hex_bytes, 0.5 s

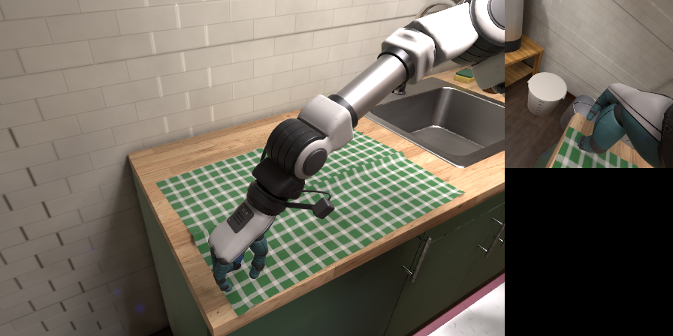R -20 480 366, 3 100 1, -87 3 -49, 20, tips 15 23 124, 15 71 125, 6 44 74, -10 41 66. Camera 555, 0 57 82, 100 0 0

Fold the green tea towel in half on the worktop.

7FF81AA1E7C27D94F7CB8800800800800800800800800800800800800
